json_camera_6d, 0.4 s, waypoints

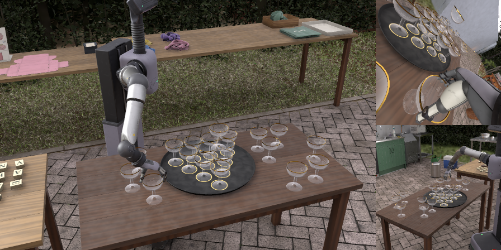R -148 230 1560, 2 88 48, 97 -13 20, 81, tips 13 -12 103, 18 81 106, 3 83 106, -11 80 102. Base. Camera 1055, -3 -88 -48
{"arm": {"position": [-0.148, 0.230, 1.560], "rotation": [-0.239, -0.464, 0.853, 0.971, -0.133, 0.200], "gripper": 0.081, "thumb": [0.013, -0.012, 0.103], "index": [0.018, 0.081, 0.106], "middle": [0.003, 0.083, 0.106], "ring": [-0.011, 0.080, 0.102]}, "base": [0.000, 0.000, 0.000]}

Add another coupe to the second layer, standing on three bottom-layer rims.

{"arm": {"position": [-0.148, 0.209, 1.548], "rotation": [-0.239, -0.465, 0.853, 0.971, -0.139, 0.197], "gripper": 0.066, "thumb": [0.013, 0.017, 0.107], "index": [0.017, 0.067, 0.108], "middle": [0.004, 0.073, 0.105], "ring": [-0.010, 0.072, 0.103]}, "base": [0.000, 0.000, 0.000]}
